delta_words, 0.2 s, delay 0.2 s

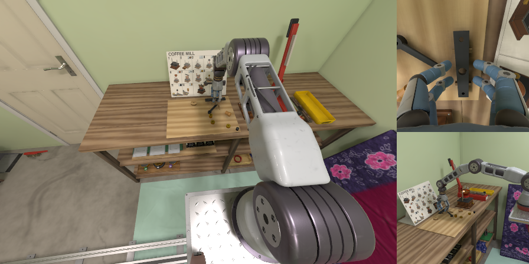R 124 636 762, 0 100 -1, -10 1 99, 40, tips 18 -28 146, 18 28 146, -18 28 146, -18 -28 147. Base. Head -6 54. Camera 672, 0 81 58, 100 0 0

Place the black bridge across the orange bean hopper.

R down 7 tipaway 0 close 7t500504500i500496500m500497500r500504500 B500500500 E500500
